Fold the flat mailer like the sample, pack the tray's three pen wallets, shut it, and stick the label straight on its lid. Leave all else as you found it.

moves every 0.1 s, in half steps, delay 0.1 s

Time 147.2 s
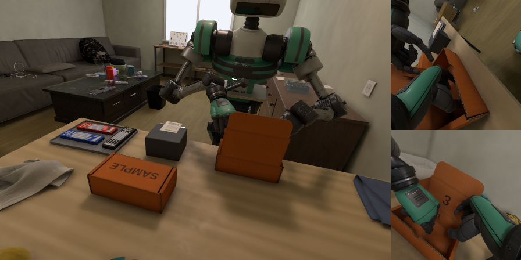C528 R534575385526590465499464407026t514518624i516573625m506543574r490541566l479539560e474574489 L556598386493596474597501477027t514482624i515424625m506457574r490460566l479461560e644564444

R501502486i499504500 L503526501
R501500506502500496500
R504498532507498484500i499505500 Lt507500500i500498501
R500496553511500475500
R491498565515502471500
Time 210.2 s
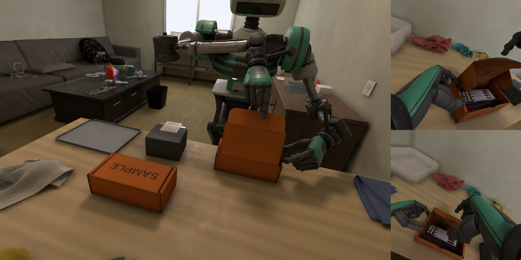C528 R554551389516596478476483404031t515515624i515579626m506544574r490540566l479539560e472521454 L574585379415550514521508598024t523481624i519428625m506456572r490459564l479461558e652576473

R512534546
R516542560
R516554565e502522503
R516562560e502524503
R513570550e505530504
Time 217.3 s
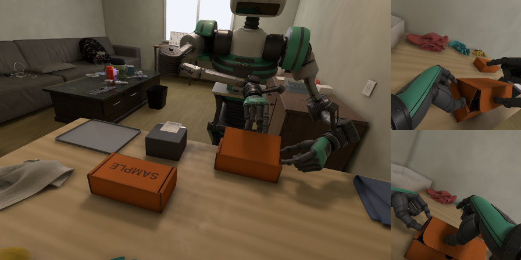C528 R557567388506579439479441422055t516499624i515595626m506544574r490540566l479539560e476533454 L575584378416550522528506596027t519483624i515424625m506456574r490460566l479461559e651575469

R491506473
R493512479
R494518485t499504501e502498499 Lt473506497
Rt499503501
Rt499502501
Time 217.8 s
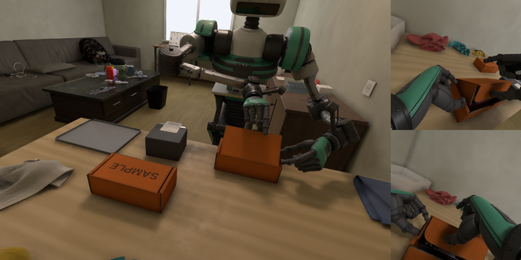C528 R556568385506579438479441422053t515501624i515595626m506544574r490540566l479539560e476533454 L575584378416550522528506596027t519482624i515425626m506456574r490460566l479461559e651575469

hold
Rt499502501
Li499497500
R497510490503502501500t500499500i500496500
R497518495507502501500t500497499i500491499
R496522498511500499500t500497499i500490499
R498522501512500498500i500490500
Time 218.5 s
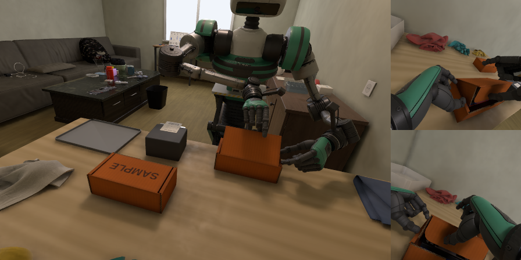C528 R556570385506580440479442421055t515497625i515590626m506544574r490540566l479539560e476533454 L575584378416550522529506596027t519482624i515424625m506456574r490460566l479461559e651575468

R499518503511500499500t500503500i500499500
R501516502511500499500t500510501i501495500m500500499r500500499l500500499
R501514502510500497500m500500497r500500497l500500498 Li498497500
R501516502510502497500t499510501i500493500
R500518500511500499500t500509500i500494500m500500497r500500497l500500498
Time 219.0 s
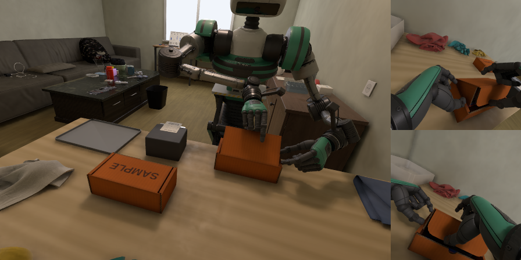C528 R556573388508585448478450416047t516500625i516581625m506544573r490540565l479539559e475534455 L575584378416550522529506596027t519482624i515424625m506456574r490460566l479461559e651575468

R499522498515500498500t500508500i500494500m500500498r500501498l500501498
R498522497520500495500t500508500i500495500m500500498
R499524494526500492500t500508500i500495500e497498499 Lt473506497
R499520498524500493500t500508500i500495500l500500499
R502518512520500495500t500508499i500495499 Li499497500
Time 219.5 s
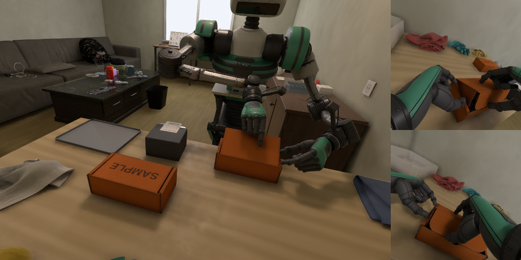C528 R557577389511591460476464410036t515508625i516573625m506544568r491541562l479540556e475535455 L575584378416550522529506596027t518482624i515424625m506456574r490460566l479461559e651575468

R506522527515500498500t500506500i500493499
R507530533514500497500t500504500i500492499 Lt472506496
R507532528512500498500
R504532519i501484499 Lt472506496
hold
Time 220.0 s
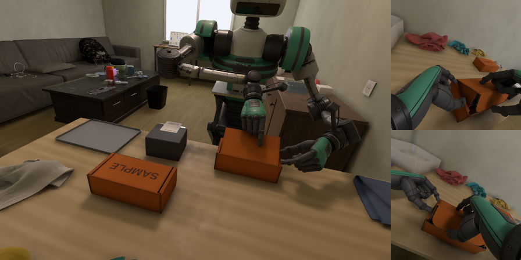C528 R558578393514594468475472407035t515515625i515586626m506545569r491541562l479540556e475535455 L575584378416550523529505595027t519482625i515424625m506456574r490460566l479461559e652575468

R502530508
R500504496500500500500 L500504496500500500500
Lt473506496
R500504496502500499500 Lt476506496i499500500
Ri500490499 Li501502500
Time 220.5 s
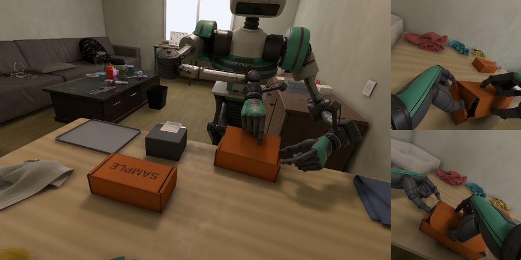C528 R558577393513594468475472407032t516514625i515578626m506544569r491541562l479540556e475535455 L575582378416549524529504595033t512486624i514421625m506456574r490460566l479461559e652575467

R501508502t499503500 Lt481501497i501503500
Rt499506499i500491499 Lt482501497
R501510502t500506499 L500520500t484500497
R503522510506500499500t500504499r499500499 L498538504495502496500t485500498
R506532515509498500500m500500499r499500498l500501499 L497550506493502492500t485499498
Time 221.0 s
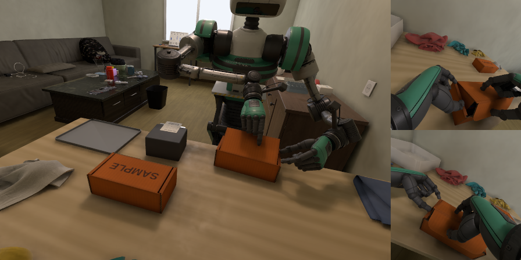C528 R558578394513594469475473407029t515515624i515575625m506544569r490541562l479540556e475536455 L575583378416549523529505596031t513486624i515424625m506456574r490460566l479461559e652575468

R504526511m500500497l500501498 L497548506t484499498
Rt499501500i500503500m501500500r500500501l501500500 Lt480499499
R499506498502500499500t500499500i500506500m500498505r500498504l501498504 Lt477500499
Ri500507500m500500507l501498504
R500504496i500506500r500499503 Lt475500498
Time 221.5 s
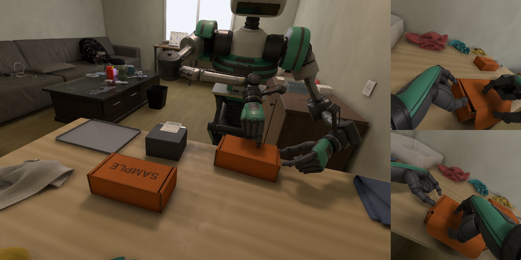C528 R559582397514595472475476406027t515517624i515576625m506543571r490540563l479539557e475537456 L576585378417551524530505595028t524483624i515424625m506456574r490460566l479461559e652575468

Rm500501502r500500502l500500502 Lt474500498
R498502497t500500501 L498502497500500500500t473500498
Rr500501501
Ri500500501 Lt474499497
Ri500499501 Lt500499500
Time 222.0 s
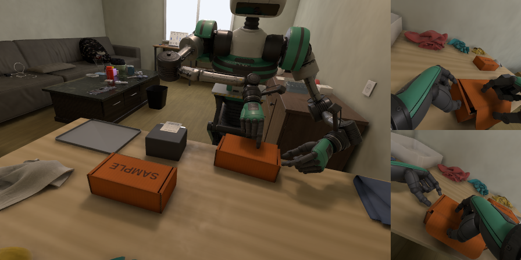C528 R558582396514595472475476406031t515516625i515580625m506544574r490540566l479539560e475538456 L576585378417550525531504595027t500483623i515425625m506456574r490460566l479461559e652575467

Lt512500501
Ri500498500 L498502501t514500502i500499500
R499502498500500500500i500497500 L493508504499500498500t512500501
R500500496t500501499 L489516509496498498500
Ri500496499 L490516510
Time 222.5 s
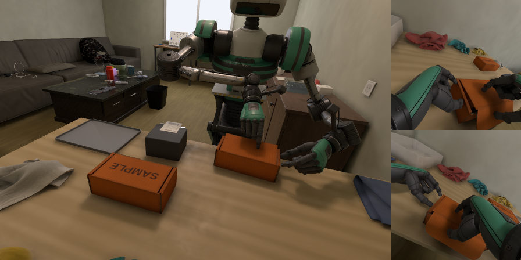C528 R558582396514595472475476406031t515516625i515580626m506544574r490540566l479539560e475537456 L575586378417551523530505595027t512482624i515424625m506456574r490460566l479461559e651575468

L492508507t503501500
Rt500501500
Ri500498500
hold
L502498499
L505494497t503501501
L506482499503502498500
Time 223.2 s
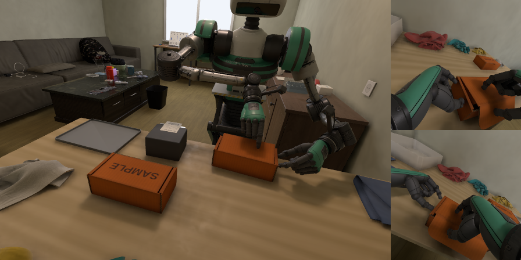C528 R558582396514595472475476406030t515516624i515577625m506544574r490540566l479539560e475537456 L575587379417552522530506595027t514482624i515424625m506456574r490460566l479461559e651576470

L503464505507506492500t500500501
Ri501498500 L496460509508508491500t499499500
Rt500502500 L486472512
L484492509503502498500t499500499
Ri500499500 L487510505
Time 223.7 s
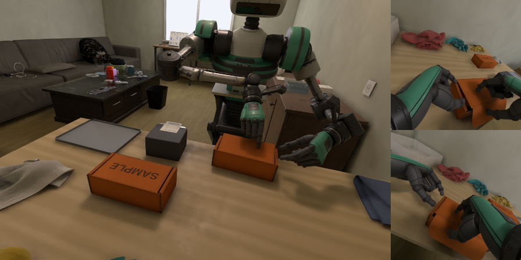C528 R558582396514595472475476406030t515516624i515577625m506544574r490540566l479539560e475537456 L574580380421554528534501594027t516482625i515424625m506456574r490460566l479461559e654572466

L492520502
L494524501
R499494503496504500500 L498522501
R497478511486510503500 L500524500
R497464515478512506500 L498528501t498499500
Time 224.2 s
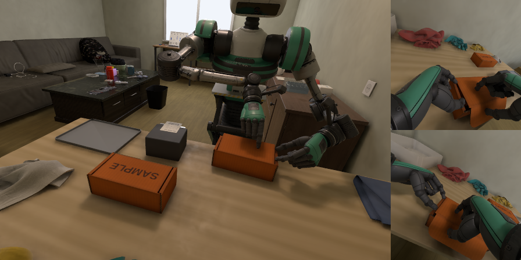C528 R558581396514595471474475407029t515517624i515577625m506544574r490540566l479539560e475537456 L572583381421554528534501594028t517483624i516425625m506456574r490460566l479461559e653573466

R499456514476508507500t500500501i500501500 L498526501
R501450506479502507500t500499500e506480490 Lt495499500
R499444498479500507500e505472488 Lt493499500i496499500
R497438490482500505500e504470491
R496432484487500505500e501470493 Lt491498500i495498500
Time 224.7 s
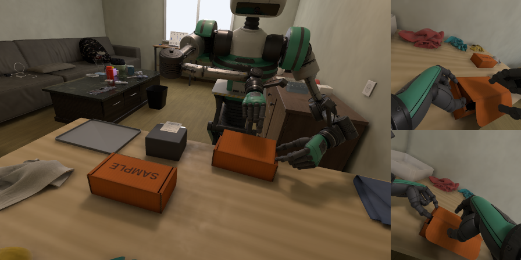C528 R558571399507589455471458414028t515517625i515577625m506544574r490540566l479539560e477534454 L573584381420553527534502594027t519483624i518425625m506456574r490460566l479461559e652574467

R496440481493500504500e499472494
R498468488497500502500 Lt490498500i495498501
R498492492 L498526501t490498500
Lt489498500i495498501
Li495498500
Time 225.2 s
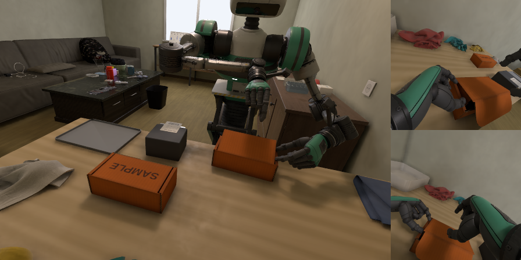C528 R557558396504585447473450418029t515517624i515577625m506544574r490540566l479539560e477529453 L572583381420553527534502594027t518483625i517425626m506456574r490460566l479461559e652574467

L497526502t488498499i494497499
L497514502503498494500
L498502501503496494500t488498498
L500496500502496496500
L503492498i497498500
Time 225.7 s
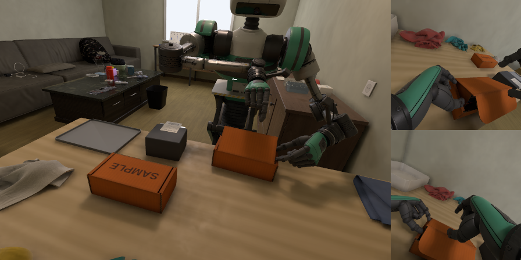C528 R557558396504585447473450418029t515517624i515577625m506544574r490540566l479539560e476529453 L572583381420554527532501595027t514482625i513424625m506456574r490460566l479461559e653574467

L503496498
L504504500t495499499i500501500
L500514500t499500500i502502500
L500522500t501501500
L498528501t501501501
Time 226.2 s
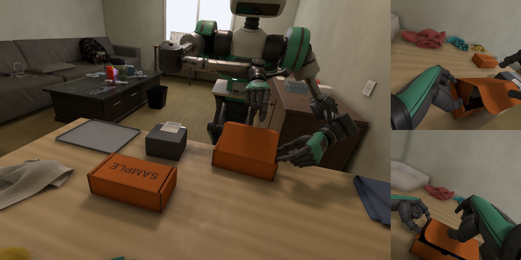C528 R557558396504585447473450418029t515517624i515577625m506544574r490540566l479539560e477529453 L573582381420554526532500595026t511481624i514423626m506456574r490460566l479461559e654573467

L497530502
L495530503t497502500
L493526504501500497500
Lt493502500
hold
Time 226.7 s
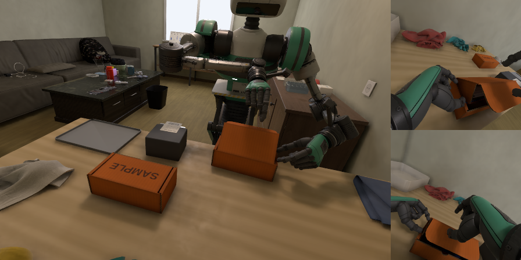C528 R557558396504585447473450418029t515517624i515577625m506544574r490540566l479539560e477529453 L573584380420554526531502595026t518481624i517424626m506456574r490460566l479461559e653574467

Lt491502500
L493518504i497500499
L495506503
L497494502t490503500i496500500
L497488502t491503500
L498488504i498500500
L495492503i500501500
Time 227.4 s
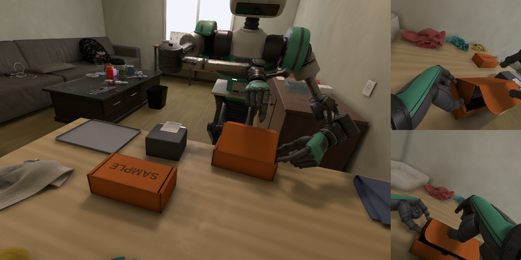C528 R557558395504585447473450418029t515517624i515577625m506544574r490540566l479539560e476529453 L573582381421555527532500595027t512482624i514424625m506456574r490460566l479461559e654573467

R502504503 L493498504t502500500i501501500
R501514511 L494506501t506499500
R501524513 L498514501i501500500
R500528509497500499500 L500516500t506498500
R500526504496500500500 L498520501
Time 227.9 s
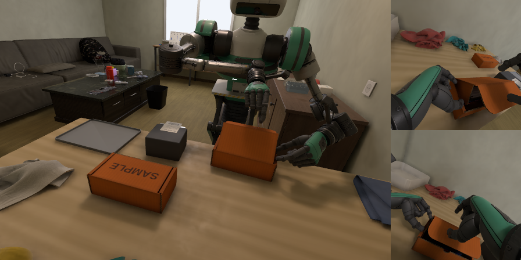C528 R557560397504585447473450418029t515516624i515577625m506544574r490540566l479539560e477530453 L572583381421555526532500595028t514483624i515424625m506456574r490460566l479461559e653573467

R501526502496500500500 L497528502
R501528502492500502500 L497530502
R500532500489500504500e509508500 L495530503t499498500
R497532499485500506500 Lt497498500
R497530495484500504500 Lt495498500
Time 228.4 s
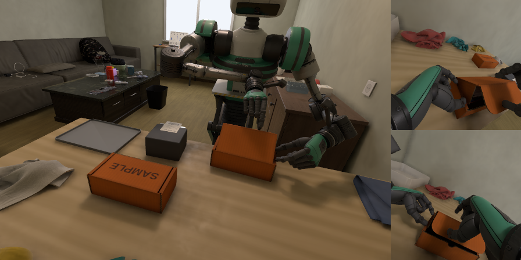C528 R558567398503581442474444421029t515516624i515577625m506544574r490540566l479539560e478534453 L573584381420554525532502595028t519483624i518425625m506456574r490460566l479461559e653574467

R497526490486500503500 Lt494497500
R496516484 Lt493497500i495499500
R494508481497500502500
R493504479 Lt492497500i496499500
R493502479 Lt491497500i495499500
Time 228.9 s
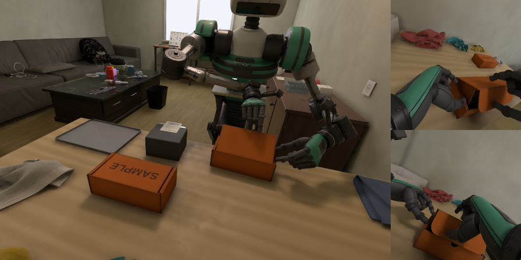C528 R557572396500575434475436427031t515515624i515577625m506544574r490540566l479539560e479535453 L573584381420554526532502595028t519483624i517424625m506456574r490460566l479461559e653574467

R493502479503500498500
R494504481506500499500t500503500 Lt490497499i495499500
Li495499500
R498504492502500499500 Lt490496499
R499502494t499504500 Lt490496499
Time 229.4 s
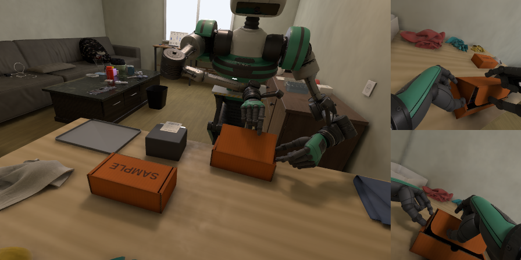C528 R556572393500577436475438425031t516515624i515577625m506544574r490540566l479539560e478535454 L572584381420554526532502595028t517483625i516425626m506456574r490460566l479461559e653574467

Lt489496499
Rt499504500 Li495499499
R491506489504498500500t499504500e493492499
R486512483508498498500e486490503 Lt489496499
R485518481514498497500 Lt489496499i496499500
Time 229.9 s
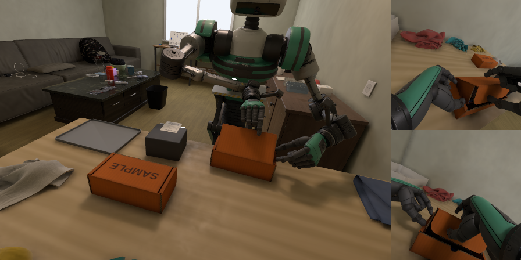C528 R555572393502578438475440424029t516516625i515577625m506544574r490540566l479539560e478535454 L572583381420554526532502595028t517483624i515424625m506456574r490460566l479461559e653574467

R491520484519500494500
R494522490526500492500t497503500 Lt488495499
R495522491528500493500
R495522491530500492500
R497520490529500490500t497503499 Lt487496498
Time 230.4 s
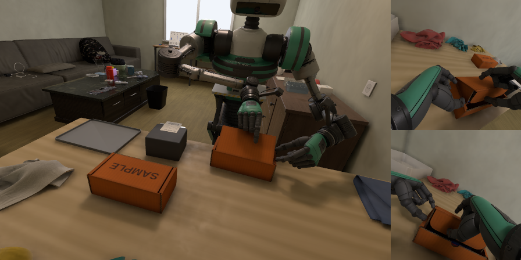C528 R554577392507588453473457414029t516517625i515577625m506544574r490540566l479539560e475535455 L572583381420554526532502595027t516482625i515424625m506456574r490460566l479461559e653574467

R498514492524500493500e496494500
R499510494518500495500e496492498
R499506494510500497500 Lt487495498
R497506495506500499500
Li497499500
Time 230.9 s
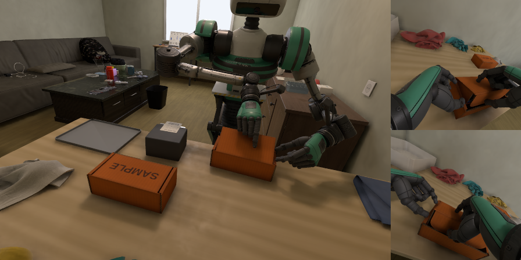C528 R554579392512594467471472409031t515515624i515578625m506544574r490540566l479539560e474534455 L572583381419554525532502595027t516483624i515424625m506456574r490460566l479461559e653574467

Lt486495498
hold
R499506498i500498500
R501508511504500500500
R506512522t499505500
R508516526506500499500 Lt485494498
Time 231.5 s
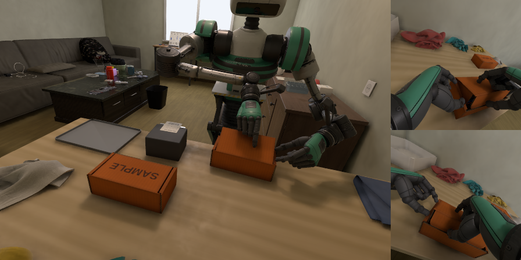C528 R554579393512594469471473408030t514517624i515581626m506544574r490540566l479539560e474534455 L572583381419554525531502595028t516483624i515424625m506456574r490460566l479461559e653574467

R509520525t501499500i500494500
R508520523t501497500
R507520517i500494500
R504520511t501498500i500494499 Lt485494497i498499499
R503520505
